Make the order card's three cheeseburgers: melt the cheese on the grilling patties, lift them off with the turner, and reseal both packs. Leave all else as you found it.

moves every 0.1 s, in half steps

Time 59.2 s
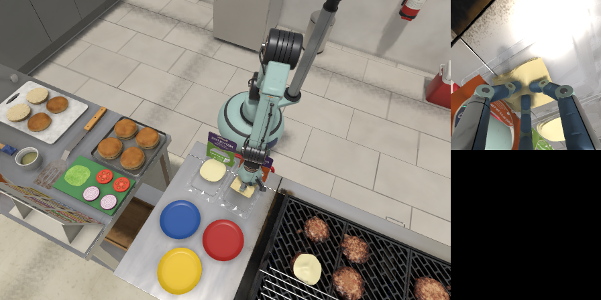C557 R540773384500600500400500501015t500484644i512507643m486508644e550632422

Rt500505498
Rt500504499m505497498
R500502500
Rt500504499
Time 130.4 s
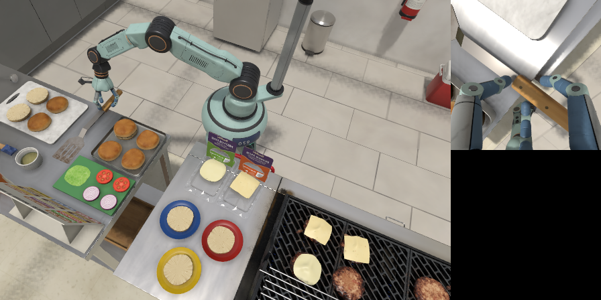C557 R370776489487593466534536587056t500464646i531518646m469518646e451674490

R506508517462500515500
R506512517462500515500
R506516513464500514500
R505520511465500513500
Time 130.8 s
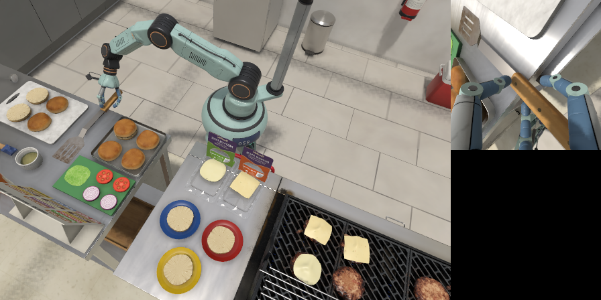C557 R371778492477579442528562573056t500464646i531518646m469518646e452678501

R502518506465500513500
R500520500464500514500
R499520498465500513500
R498518497472500511500
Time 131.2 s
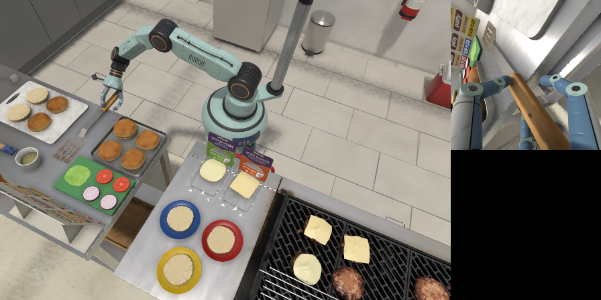C557 R370782492471559425522580555056t500464646i531518646m469518646e451689509

R501510497481500507500
R501504497
hold
Rt500504500i496498500m504498500
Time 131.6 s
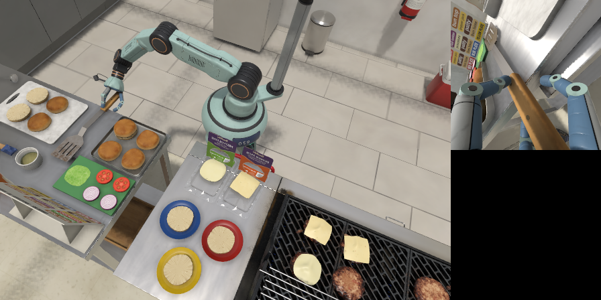C557 R370782491470554422520584551056t500464646i531518646m469518646e450693511

Rt500499500
Rm504498500
R500500500i496498500m504498500
Ri496498500m504498500
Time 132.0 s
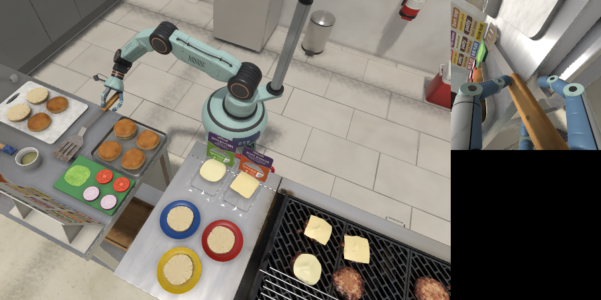C557 R370782491470554422520584551050t500463646i526515646m473516646e450693511

Ri496498500m504498500
Ri496498500m504497500
Ri496498500m504497500
Ri496498500m504497500
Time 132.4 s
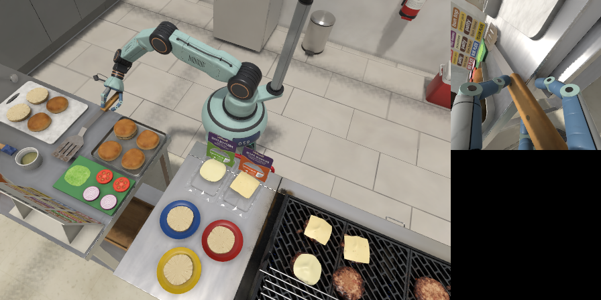C557 R370782491470554422520584551043t500463646i522513646m478513646e450693511

Ri496498500m504498500
Ri496498500m504498500
Ri496498500m504498500
Ri496498500m504498500
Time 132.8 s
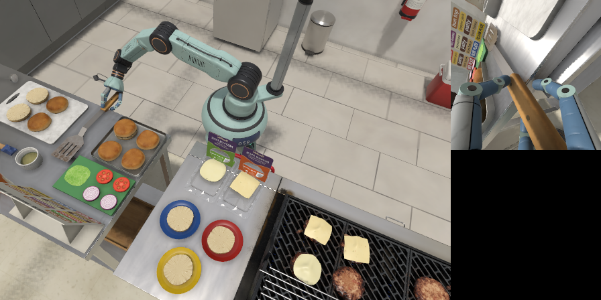C557 R370782491470554422520584551036t500463646i518511646m482510647e450693511

Ri496497500m504498500
Ri496497500m504498500
Ri496497500m504497500
Ri496497500m504497500
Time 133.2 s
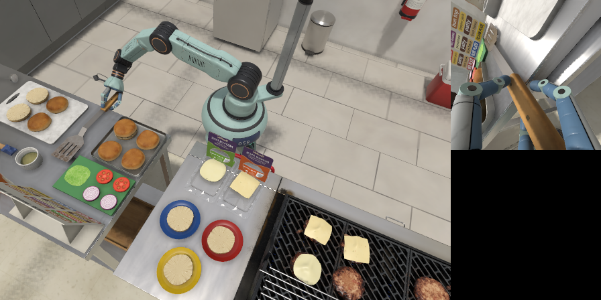C557 R370782491470554422520584551030t500463646i513508647m487508647e450693511

Ri496497500m504497500
Ri496497500m505498500
Ri495497500m505497500
Ri495497500m501500500
